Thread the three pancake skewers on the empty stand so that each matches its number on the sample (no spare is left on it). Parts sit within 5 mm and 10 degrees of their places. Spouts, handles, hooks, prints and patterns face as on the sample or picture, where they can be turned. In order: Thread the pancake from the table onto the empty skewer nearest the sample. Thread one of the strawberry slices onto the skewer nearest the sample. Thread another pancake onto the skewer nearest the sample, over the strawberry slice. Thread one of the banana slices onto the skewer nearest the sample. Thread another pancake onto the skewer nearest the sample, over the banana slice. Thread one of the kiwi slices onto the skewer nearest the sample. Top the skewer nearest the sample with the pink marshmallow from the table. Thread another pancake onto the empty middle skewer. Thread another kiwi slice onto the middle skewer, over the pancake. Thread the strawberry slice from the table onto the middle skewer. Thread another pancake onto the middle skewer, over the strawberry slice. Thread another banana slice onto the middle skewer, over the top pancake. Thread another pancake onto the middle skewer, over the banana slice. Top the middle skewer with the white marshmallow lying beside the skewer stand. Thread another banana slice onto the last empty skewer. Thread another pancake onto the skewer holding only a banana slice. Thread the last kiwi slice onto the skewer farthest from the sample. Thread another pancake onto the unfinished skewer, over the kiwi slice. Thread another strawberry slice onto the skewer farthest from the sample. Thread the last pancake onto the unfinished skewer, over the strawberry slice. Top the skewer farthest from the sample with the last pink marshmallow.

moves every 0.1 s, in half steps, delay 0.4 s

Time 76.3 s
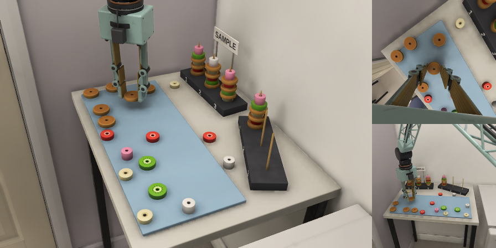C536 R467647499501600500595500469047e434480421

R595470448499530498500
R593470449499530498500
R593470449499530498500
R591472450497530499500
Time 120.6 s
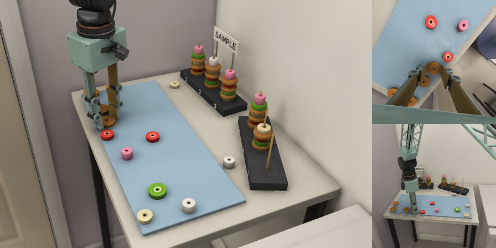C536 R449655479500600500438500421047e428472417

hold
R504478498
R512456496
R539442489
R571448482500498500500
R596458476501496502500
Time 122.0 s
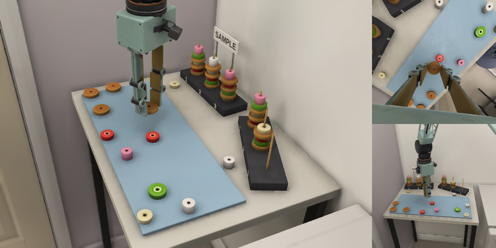C536 R482637470499600500443500418047e444463403

R605470472498492496500
R605472474499492498500
R605472474499492498500
R607472473501492497500
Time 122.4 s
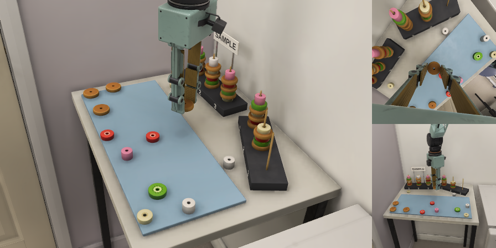C536 R505631464499600501449500414047e456463396

R605476474500492496500
R600484472
R589492477500496496500
R566500485501498497500
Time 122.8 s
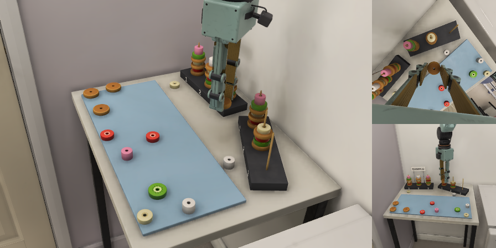C536 R527625458498600500454499411047e467466390

R542500490
R516502496
R504502498
hold
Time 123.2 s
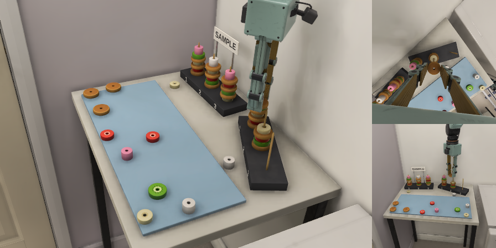C536 R548622453499600500458500409047e478470385

R500500500499500498500
R500502500
R498510501
R498520501
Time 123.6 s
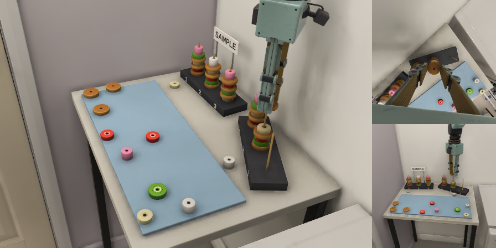C536 R551622452499600500458500409047e481472383

R498522501
R500518500500500500508
R500510500
hold
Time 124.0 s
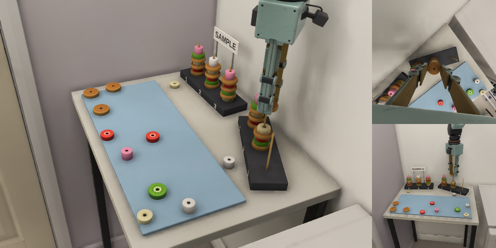C536 R551623452500600500458500409047e481472384

hold
R500496500
R500478500
R502460499500500500473
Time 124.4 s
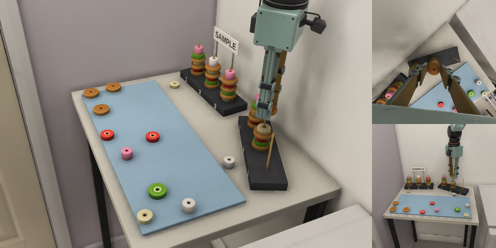C536 R551627452500600500458500409052e482474385

R502462499
R500482500
R501498502
hold
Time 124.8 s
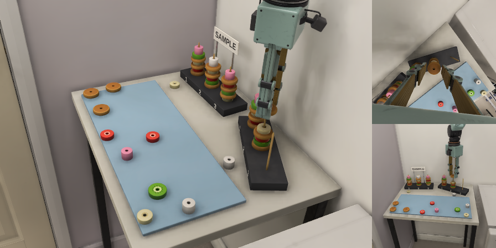C536 R551624452500600500458500409055e481473384

R500500500
hold
hold
hold
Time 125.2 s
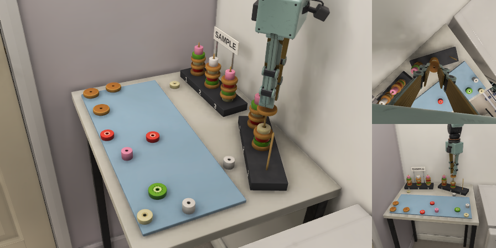C536 R551620452500600500458500409028e480471383

R500518500
R500536500
R500556500
R500562500
R500554500
R500540500
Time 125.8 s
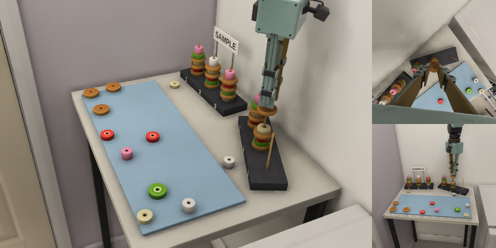C536 R551621452500600500458500409028e480471384

R499518498
hold
hold
hold
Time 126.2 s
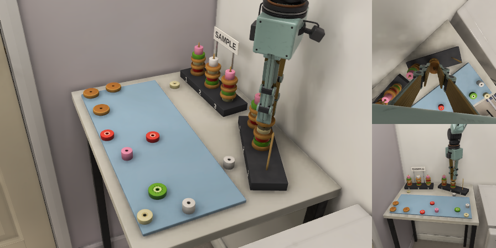C536 R551632452500600500458500409028e483478386

R484490508500500500511
R468482516500498500500
R455484518500490500500
R453498513500480500500
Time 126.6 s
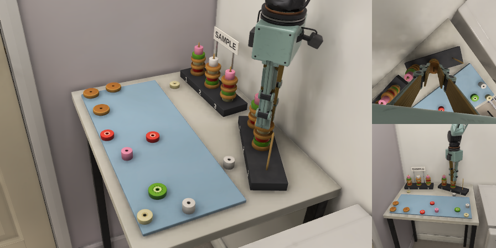C536 R551635452500600500458500409028e484478387

R458510501500470500500
R464514491500466500500
R472518485500464500500
R477524480499464503500
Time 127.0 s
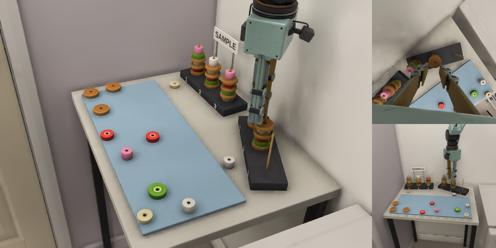C536 R545632454500600500460500408039e480475388

R480524474499464503500
R486524471498464501500
R486524471500464500500
R486526473500464500500
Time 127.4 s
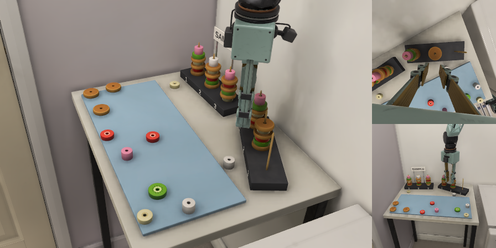C536 R538635453501600501483501401039e476472388

R486526473498466501500
R486524473498466501500
R486526473498468501500
R488524472500474500500
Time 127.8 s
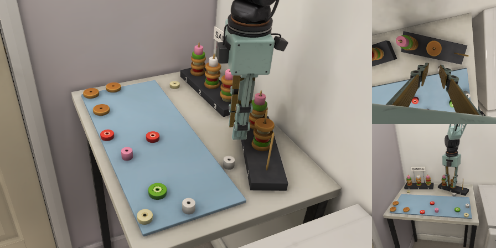C536 R534639448501600500507500400039e476471387

R491516482500486500500
R495506491
R499502498
hold
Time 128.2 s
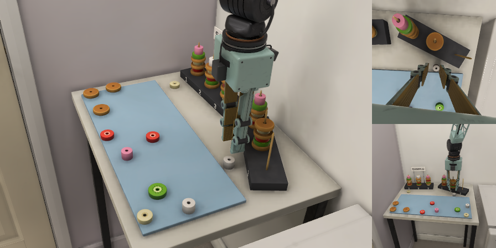C536 R531646442500600500535500406039e477472387

hold
hold
R500518500
R499536498
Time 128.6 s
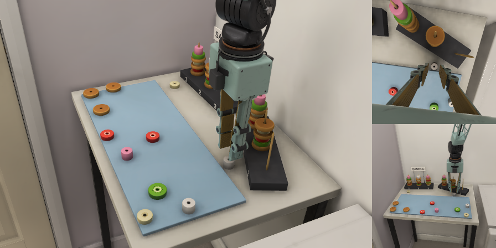C536 R530648440500600500541500409039e478471386

R500546500
R502540499500500500488
R500528500
R500514500
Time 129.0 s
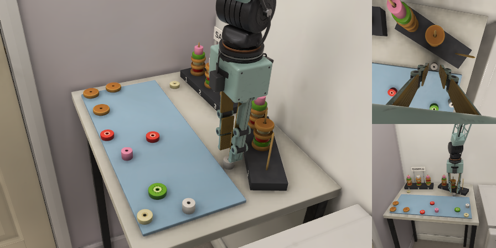C536 R530650439500600500541500409039e478472387

R500502500
hold
hold
hold
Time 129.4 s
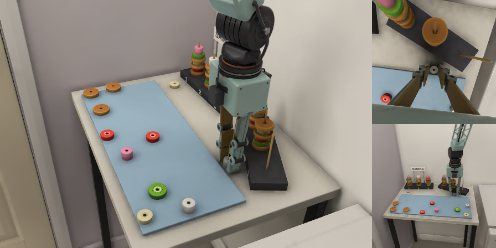C536 R530658439500600500541500409027e481478389

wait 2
R500478500
R504456503
R511428508
R522416512
